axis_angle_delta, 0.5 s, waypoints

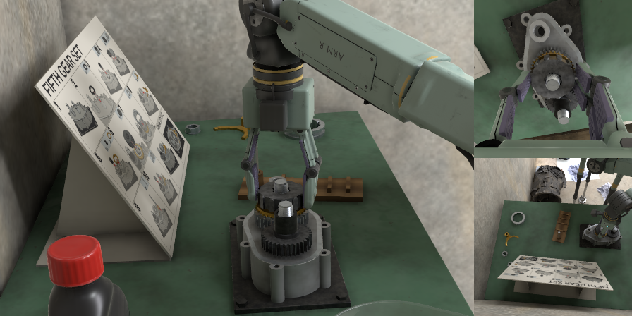R 582 212 107, 0 0 -100, -97 -23 0, 63. Base. Camera 218 1015 527, 43 -81 -39, -89 -45 -5

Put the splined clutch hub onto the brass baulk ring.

position: 0.0 -0.1 -0.2; rotation: -0.87 -0.47 0.11 0.1; gripper: 7.6
base: 0.0 0.0 0.0
